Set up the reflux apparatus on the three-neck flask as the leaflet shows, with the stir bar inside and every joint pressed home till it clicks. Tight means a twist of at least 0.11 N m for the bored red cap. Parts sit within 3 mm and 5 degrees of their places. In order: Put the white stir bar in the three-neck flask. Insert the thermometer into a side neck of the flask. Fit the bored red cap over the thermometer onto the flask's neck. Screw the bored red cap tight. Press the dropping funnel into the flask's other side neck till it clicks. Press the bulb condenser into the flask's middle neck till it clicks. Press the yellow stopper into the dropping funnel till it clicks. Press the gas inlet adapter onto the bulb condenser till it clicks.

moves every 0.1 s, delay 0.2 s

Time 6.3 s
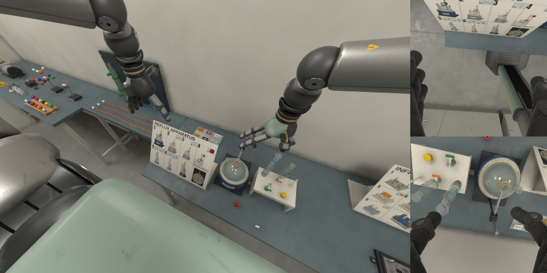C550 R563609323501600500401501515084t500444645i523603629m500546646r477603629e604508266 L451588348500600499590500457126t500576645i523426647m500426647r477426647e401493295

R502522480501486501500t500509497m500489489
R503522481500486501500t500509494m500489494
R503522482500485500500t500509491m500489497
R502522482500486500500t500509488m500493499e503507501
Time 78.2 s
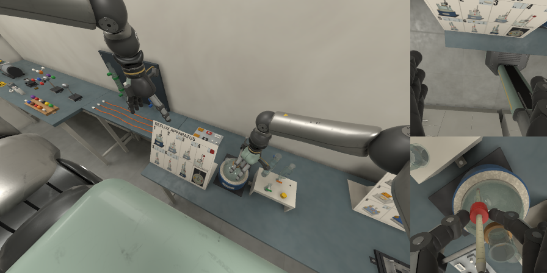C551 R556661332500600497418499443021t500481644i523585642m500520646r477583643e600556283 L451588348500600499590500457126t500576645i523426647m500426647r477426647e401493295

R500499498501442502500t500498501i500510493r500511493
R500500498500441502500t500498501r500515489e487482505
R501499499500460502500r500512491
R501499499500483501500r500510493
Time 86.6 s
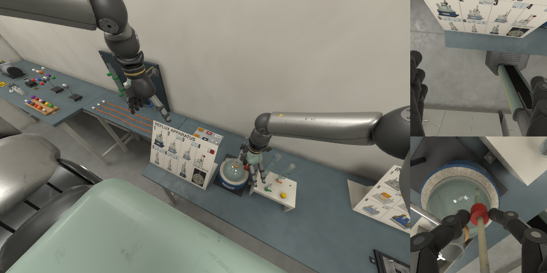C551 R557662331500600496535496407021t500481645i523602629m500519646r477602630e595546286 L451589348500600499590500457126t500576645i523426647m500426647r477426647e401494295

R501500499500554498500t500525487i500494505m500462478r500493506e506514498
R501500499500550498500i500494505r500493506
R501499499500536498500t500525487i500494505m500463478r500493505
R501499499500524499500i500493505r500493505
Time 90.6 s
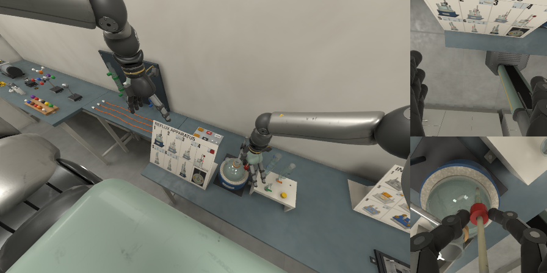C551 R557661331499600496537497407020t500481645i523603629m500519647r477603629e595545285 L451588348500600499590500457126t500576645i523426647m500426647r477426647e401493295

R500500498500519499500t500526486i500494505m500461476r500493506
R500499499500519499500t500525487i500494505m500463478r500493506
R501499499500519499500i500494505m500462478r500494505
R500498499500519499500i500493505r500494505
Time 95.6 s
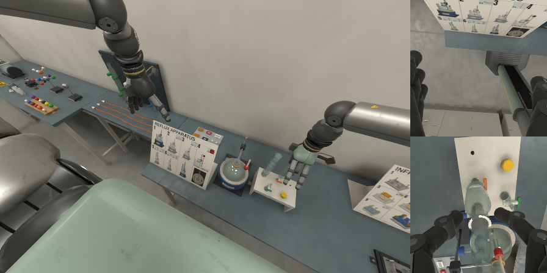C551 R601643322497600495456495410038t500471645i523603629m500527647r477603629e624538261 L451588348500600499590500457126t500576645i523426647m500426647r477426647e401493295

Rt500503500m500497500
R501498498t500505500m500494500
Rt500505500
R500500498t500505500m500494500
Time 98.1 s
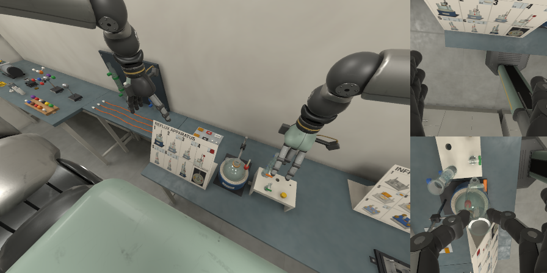C550 R571608314498600496456495410016t500482644i523579644m500516646r477587641e614512260 L451588348500600499590500457126t500576645i523426647m500426647r477426647e401493295

R458494524e462501528
R460495530e458503528
R464498533e457505526
R469503534
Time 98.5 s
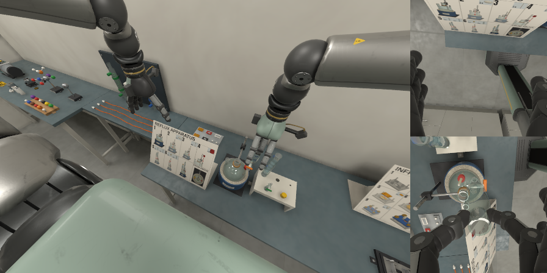C550 R551605323498600495456495410016t500482644i523578645m500516646r477582644e599510271 L451588348500600499590500457126t500576645i523426647m500426647r477426647e401493295

R475508532501501500500
R483514524
R490518515
R497519506
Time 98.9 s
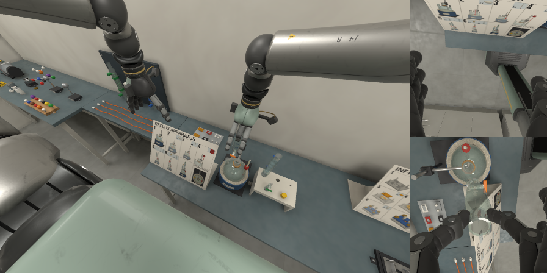C551 R536606338498600495455495411016t500482644i523578645m500516646r477582644e581514281 L451588348500600499590500457126t500576645i523426647m500426647r477426647e401493295

R501515500
R501508498
hold
R500499498
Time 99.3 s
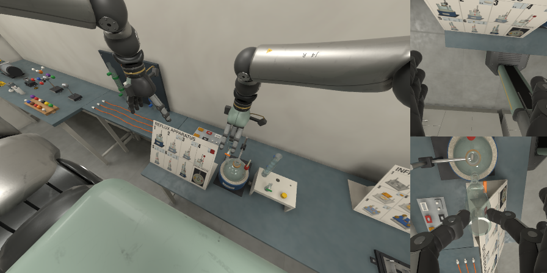C551 R534614343498600495455495411016t500482644i523578645m500516646r477582644e576520285 L452588348500600499590500457126t500576645i523426647m500426647r477426647e401493295

hold
hold
R501499498
hold
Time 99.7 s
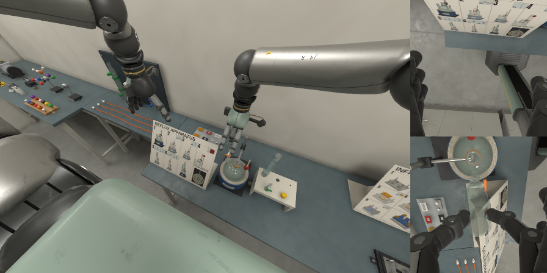C551 R534615343498600496455495411016t500482644i523578645m500516646r477582644e576520285 L451588348500600499590500457126t500576645i523426647m500426647r477426647e401493295

hold
hold
hold
R500499497
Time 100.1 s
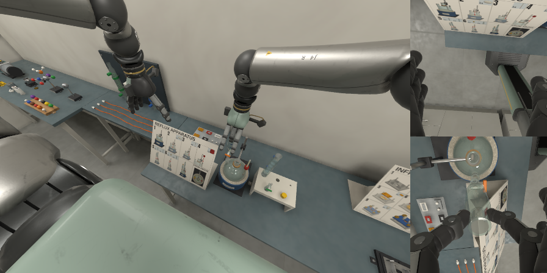C551 R534615343498600496455495411016t500482644i523578645m500516646r477582644e576520285 L451588348500600499590500457126t500576645i523426647m500426647r477426647e401493295

hold
hold
hold
R501500498500499500500
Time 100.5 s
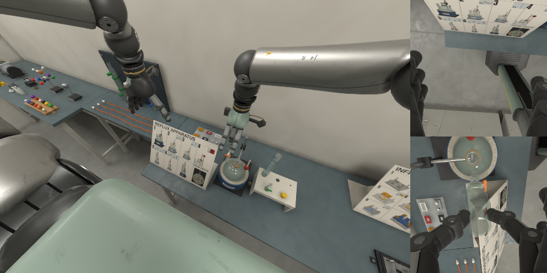C551 R534615342498600496455495411016t500482644i523578645m500516646r477582644e576520285 L451588348500600499590500457126t500576645i523426647m500426647r477426647e401493295

R502502498499498500500
R502504498499497501500
R502505498
R501504498500499500500
R501504498
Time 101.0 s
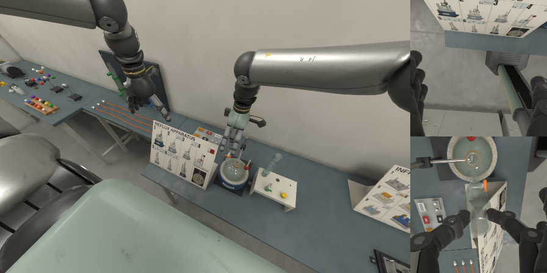C551 R534616342497600495458494410016t500482644i523578645m500516646r477582644e576521286 L451588348500600499590500457126t500576645i523426647m500426647r477426647e401493295

R500504498
R500504498
R501504498
R501504498
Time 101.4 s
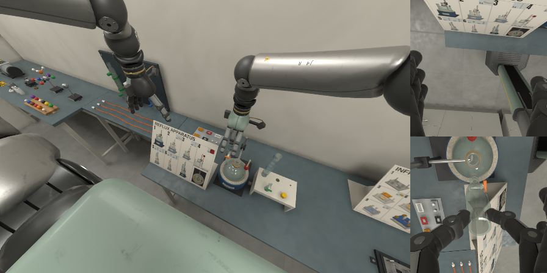C551 R534619342497600494459494409016t500482644i523578645m500516646r477582644e576522286 L451588348500600499590500457126t500576645i523426647m500426647r477426647e401493295

R501504498
R500504498
R500504498
R501504498
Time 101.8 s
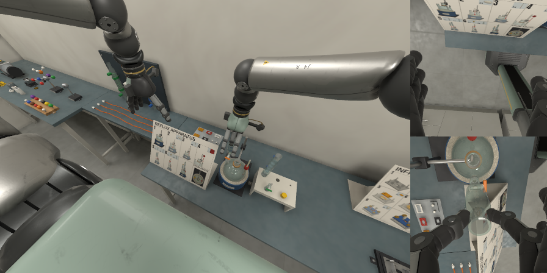C551 R534621342498600494459494409016t500482644i523578645m500516646r477582644e576523287 L451588348500600499590500457126t500576645i523426647m500426647r477426647e401493295

R501504498
R501505498
R500505498
R500504498
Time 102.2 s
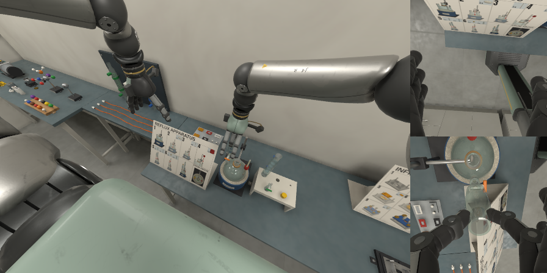C551 R534623342498600494459494409016t500482644i523578645m500516646r477582644e577525287 L451588348500600499590500457126t500576645i523426647m500426647r477426647e401493295

R501504498
R501499498
R501498498
hold
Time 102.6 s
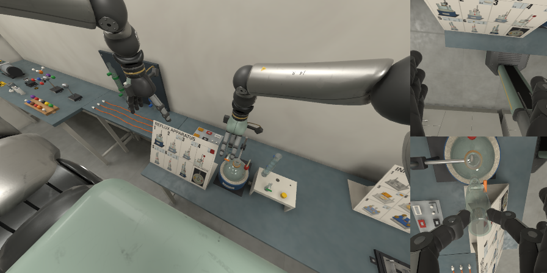C550 R534625343497600495459494409016t500483644i523578645m500516646r477582644e577526288 L451588348500600499590500457126t500576645i523426647m500426647r477426647e401493295

hold
hold
hold
R501499498500499500500t500527486m500457472
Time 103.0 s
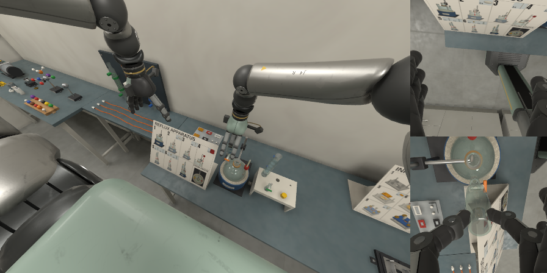C551 R534625342497600494459494409016t500483644i523578645m500516646r477582644e576526287 L451588348500600499590500457126t500576645i523426647m500426647r477426647e401493295

R501499499500498500500t500528486m500456471
R501500499500498500500
R501502498
R500503498
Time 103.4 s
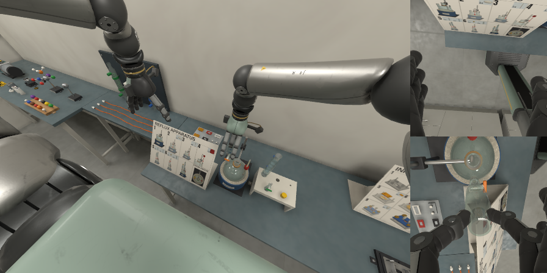C551 R534625342498600494460494409016t500483644i523578645m500516646r477582644e576526288 L451588348500600499590500457126t500576645i523426647m500426647r477426647e401493295

R501505498
R501507498
R501508498
R501510498
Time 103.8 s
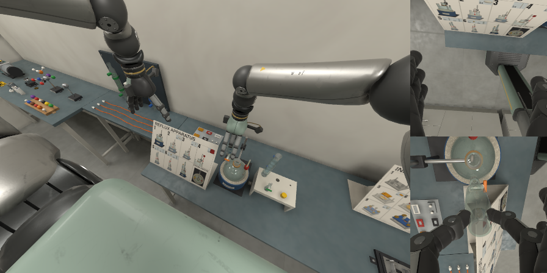C550 R534625343498600494461494408016t500483644i523578645m500516646r477582644e576526288 L451588348500600499590500457126t500576645i523426647m500426647r477426647e401493295

R501499499500500500500
hold
hold
hold
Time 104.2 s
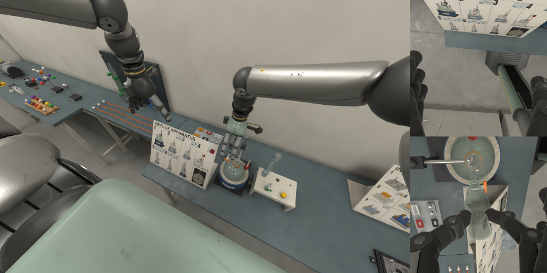C550 R534626343498600494461494408014t500483644i523578645m500515646r477582644e576526288 L451588349500600499590500457126t500576645i523426647m500426647r477426647e401493296

hold
hold
R500498499t500518491m500469484
Rt500505499m500492498
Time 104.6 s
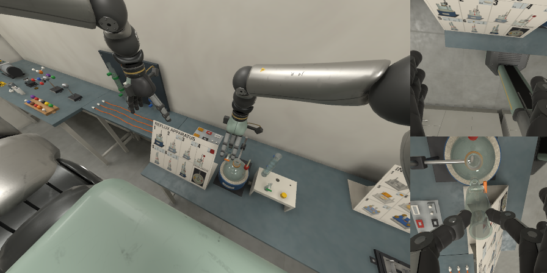C551 R534626342498600494461494408014t500484644i523578645m500516646r477582644e576526288 L451588348500600499590500457126t500576645i523426647m500426647r477426647e401493295

Rt500499500m500500501
Rm500500499
Rt500499499m500500499
hold
Rt500497499m500502499
Rt500491500i500510495m500507499r500508495
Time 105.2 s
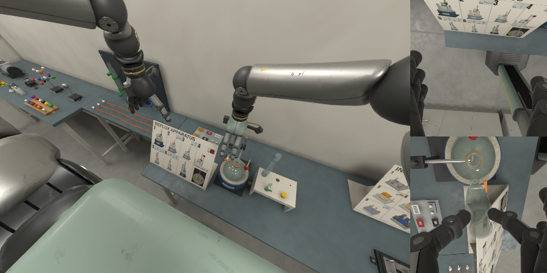C551 R534625343498600495461494408020t500481644i523578645m500519647r477582644e576526288 L451588348500600499590500457126t500576645i523426647m500426647r477426647e401493295

Rt500486501i500516491m500512499r500514491
Rt500489501i500519489m500511500r500515490
Rt500494501i500515490m500506500r500511492
Ri500510492m500502501r500508493
R501497498i500505495r500506495
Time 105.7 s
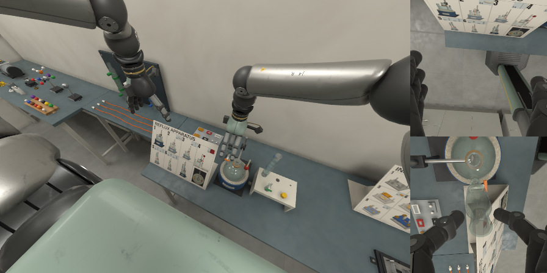C551 R534625343498600495461494408039t500471644i523591638m500528646r477593637e576526288 L451588348500600499590500457126t500576645i523426647m500426647r477426647e401493295

R501490498i500504496
R501482498i500504496m500499500
R502477497i500504496
R505475496
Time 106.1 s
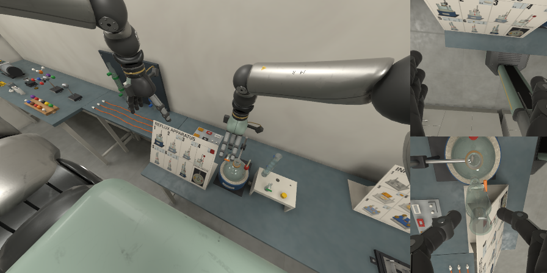C551 R534624342498600495461494408043t500469645i523598633m500530647r477601630e576525287 L451588348500600499590500457126t500576645i523426647m500426647r477426647e401493295

R515479494
R527483492
R539489489
R548494487500501500500i500504496
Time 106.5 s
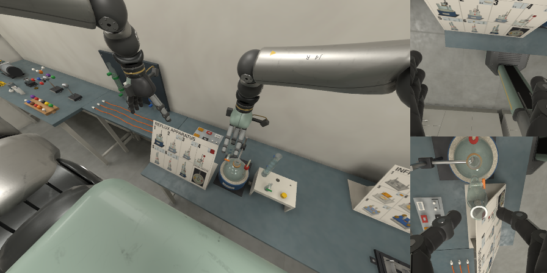C551 R536615342498600495461494408043t500469645i523597634m500530647r477602629e579519284 L451588348500600499590500457126t500576645i523426647m500426647r477426647e401493295

R550500486501502500500
R548505486501502500500e531497483
R547509486e528500484
R546513486500501499500i500504497
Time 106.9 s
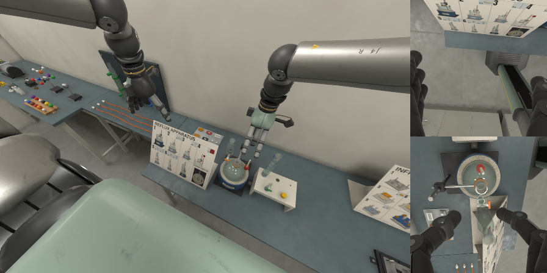C551 R556611337497600496459495409043t500469645i523597634m500530647r477602630e594516277 L451588348500600499590500457126t500576645i523426647m500426647r477426647e401493295

R544519487501502499500
R539523488
R529527491500501500500i500504496
R518529494i500504497
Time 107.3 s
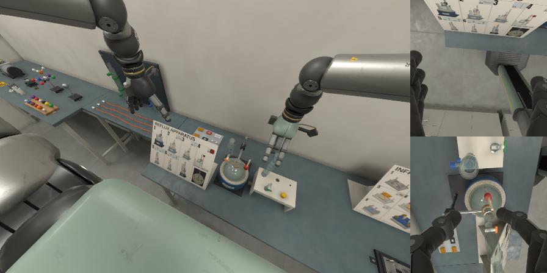C551 R576617332498600496457496410043t500469645i523598633m500530647r477602630e607518270 L451588348500600499590500457126t500576645i523426647m500426647r477426647e401493295

R508528496
R501524498
R499520499
R500514499
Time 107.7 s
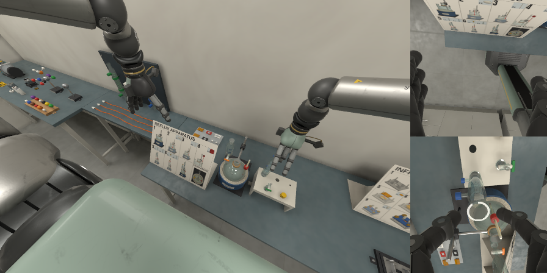C550 R585628330498600496457495410043t500469645i523600631m500530647r477602630e612525269 L451588348500600499590500457126t500576645i523426647m500426647r477426647e400493295

R501507498
hold
hold
hold
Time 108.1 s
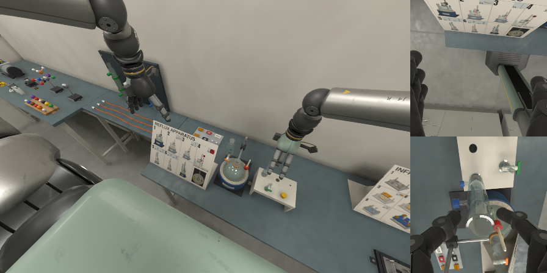C551 R585637330498600496457496410043t500469645i523603629m500530647r477602630e612529271 L451588348500600499590500457126t500576645i523426647m500426647r477426647e401493295

R500498498500501500500t500502500m500497500
Rt500504500m500495500
R501499498501501500500t500504500m500495500
Rt500504500m500495500
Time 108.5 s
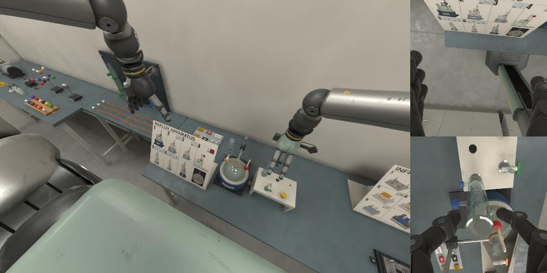C551 R585637330498600496456496410043t500469645i523603629m500530647r477602630e612529271 L451588348500600499590500457126t500576645i523426647m500426647r477426647e401493295

Rt500504500m500495500
R500500499t500504500m500495500
Rt500504500m500495500
Rt500504500m500495500
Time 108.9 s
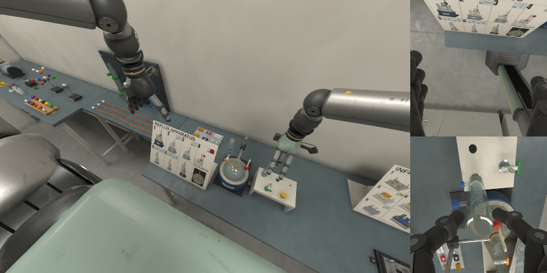C551 R585637329498600497455496411032t500474645i523603629m500523647r477602630e613529270 L451588348500600499590500457126t500576645i523426647m500426647r477426647e401493295

Rt500504500m500495500
R501498498t500505499i500499501m500491497
R501491498t500517494i500495504m500473488r500497502
R501482498t500528487i500494505m500459475r500494505e496488499
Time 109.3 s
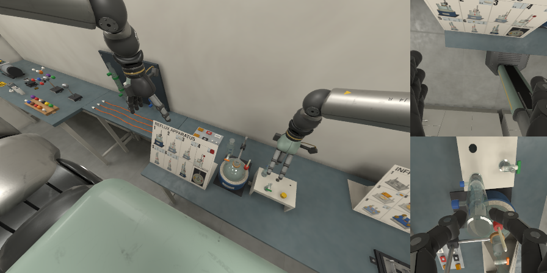C551 R585637330498600497455496411025t500477645i523603629m500520647r477602630e613529270 L451588348500600499590500457126t500576645i523426647m500426647r477426647e401493295

R500474498t500531484i500494505m500456471r500493505
R498467497t500532483i500494505m500456470r500494505
R491463493i500494505m500456471r500494505
R483462489t500531484i500493505r500493504
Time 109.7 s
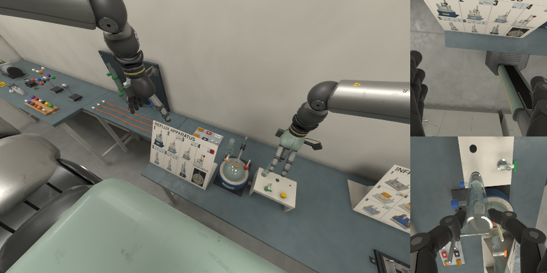C551 R585629329498600497455496411020t500479644i523597634m500517646r477596634e612525269 L451588348500600499590500457126t500576645i523426647m500426647r477426647e401493295

R474464484i500493504r500493504
R466467482
R461470482i500494504r500493504
R458473485i500493504r500493504e482483503
